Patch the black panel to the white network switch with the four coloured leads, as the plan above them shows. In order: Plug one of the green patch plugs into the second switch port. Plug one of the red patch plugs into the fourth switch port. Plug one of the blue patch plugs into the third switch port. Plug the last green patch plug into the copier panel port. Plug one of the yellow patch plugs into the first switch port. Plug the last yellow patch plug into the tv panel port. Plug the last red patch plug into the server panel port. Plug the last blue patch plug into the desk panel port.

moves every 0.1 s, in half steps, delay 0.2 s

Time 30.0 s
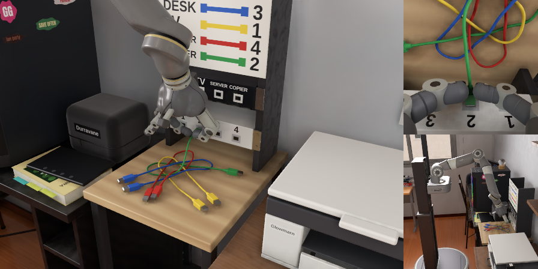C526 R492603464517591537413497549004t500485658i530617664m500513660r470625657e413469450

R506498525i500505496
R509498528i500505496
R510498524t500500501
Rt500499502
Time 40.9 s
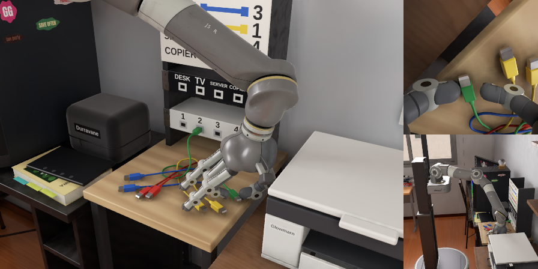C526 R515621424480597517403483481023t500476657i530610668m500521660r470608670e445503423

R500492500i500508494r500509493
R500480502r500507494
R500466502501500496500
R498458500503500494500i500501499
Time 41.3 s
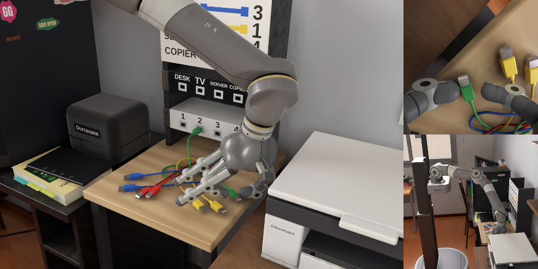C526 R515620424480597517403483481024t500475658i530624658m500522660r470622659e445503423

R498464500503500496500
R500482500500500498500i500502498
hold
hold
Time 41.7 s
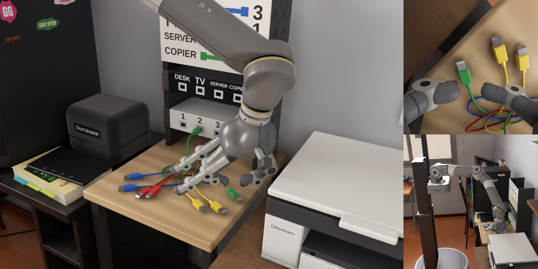C526 R515612424483597518403487481024t500475658i530623659m500522660r470624658e443496426

Ri500503497
hold
Re506490491
Re514478478
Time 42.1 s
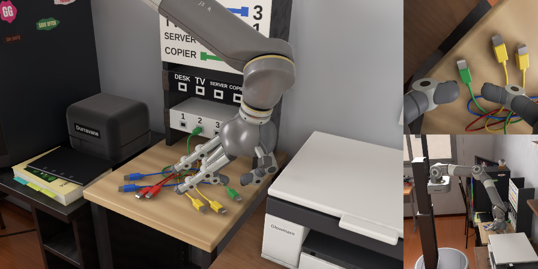C526 R515612424483597518403487481024t500475658i530623659m500522660r470624658e442495427

Re512476478
Re510478479
R498500500500504500500e510478479
R494496499500514500500e504472487
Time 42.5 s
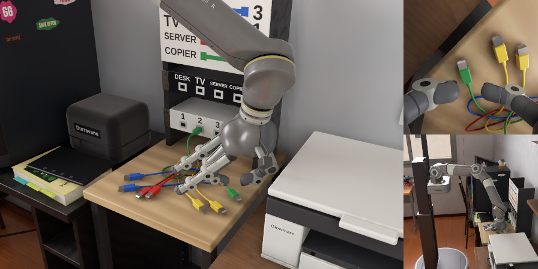C526 R515612424483597518403487480024t500475658i530622659m500522660r470624658e444491423

R486494498502530500500
R476492496502548500500
R466492494502566500500
R463488494504580499500
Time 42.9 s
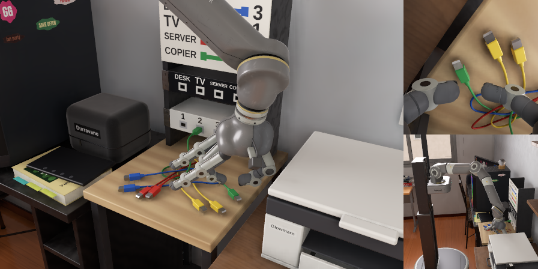C526 R513611424487597522401487497024t500475658i530622659m500522660r470624658e445485421

R461486493504584499500
R461486493504582499500
R461488493504582499500
R463490494502580498500
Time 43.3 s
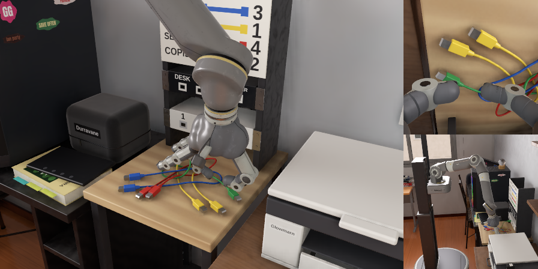C526 R505609422503596528417487554024t500475658i530622659m500522660r470624658e440473425

R463488494502580498500
R463488494503580496500
R463488494501578496500e457464527
R463488494501580496500e454470531
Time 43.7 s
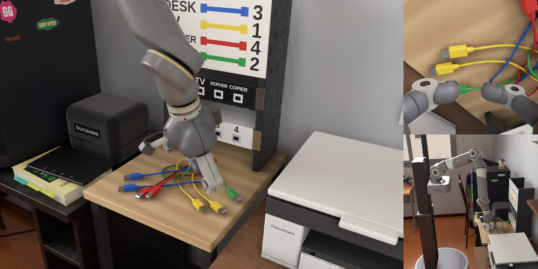C526 R497606421521595523465486593024t500475658i530622659m500522660r470624658e432461429

R463490494499582496500e457472527
R463490494499584496500e462472518
R466490496499584496500e473470504
R471492503496584497500
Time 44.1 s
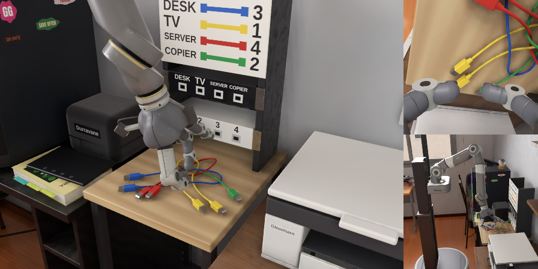C526 R489604418533594505527485595024t500475658i530622659m500522660r470624658e423453434

R478494512496582497500
R484498520496580497500
R483500526496578497500
R483500528494580499500
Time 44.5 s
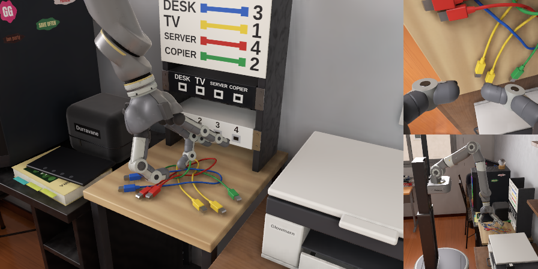C526 R483602419532593482579485560024t500475658i530622659m500522660r470624658e420448432

R485502526494580499500e520528501
R487502526496580499500
R486502524496582501500
R483502526496584501500
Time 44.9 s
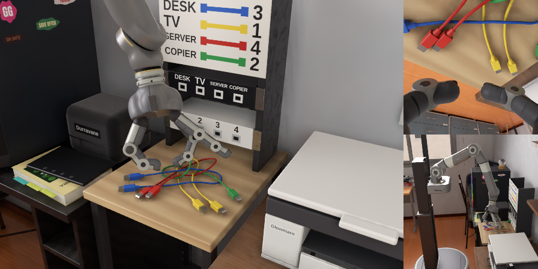C526 R479603425516592464599484503024t500475658i530622659m500522660r470624658e424451431

R483508526496576501500
R489516518498560502500
R492520511498540502500
R497518506500522502500
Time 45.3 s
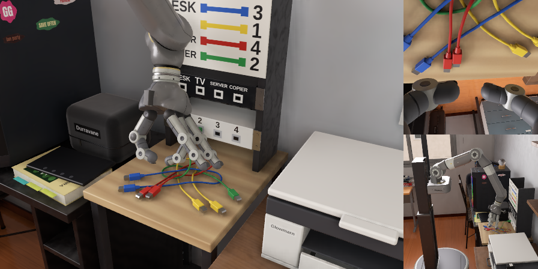C526 R475604430491591459583484447024t500475658i530622659m500522660r470624658e428460433

R500514502500508500500
hold
hold
hold
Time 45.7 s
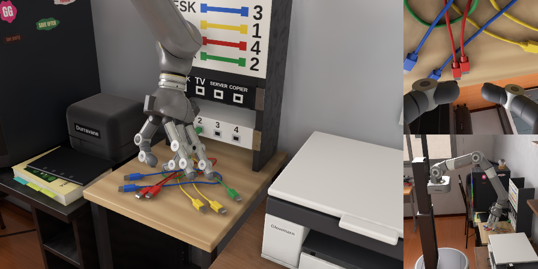C526 R474607431484590460575484435024t500475658i530622659m500522660r470624658e431466433

hold
R493510503504508499500
R487520506510518500500
R479534507514526498500
R476542508517528497500
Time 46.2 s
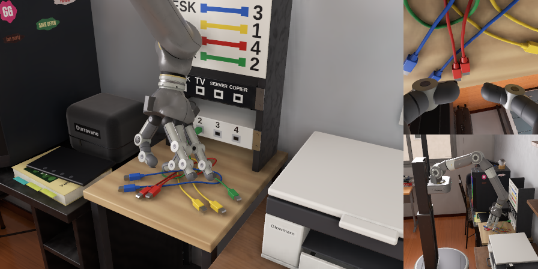C526 R473608432484591461573485433024t500475658i530622659m500522660r470624658e431466433

R483538507512520498500
R491530505508512499500
R498520502
R500512498
